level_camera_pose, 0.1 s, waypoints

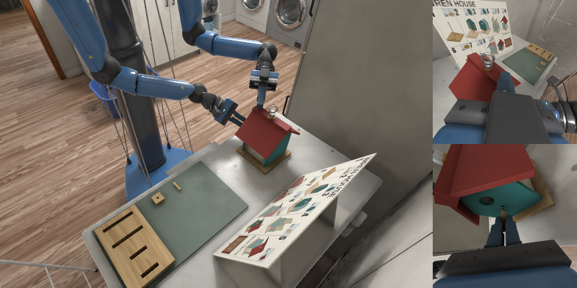R 128 676 722, 85 45 -28, -53 71 -47, 11. L 159 552 696, -17 35 -92, -98 1 19, 0. Base. Camera 1605, 1 74 68, 100 -2 0
R532669431585545472447571453011 L540638424483535408402501519000 B500500500

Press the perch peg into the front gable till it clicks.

R533669429585545472447571454000 L540641424482538409402500519000 B499499500
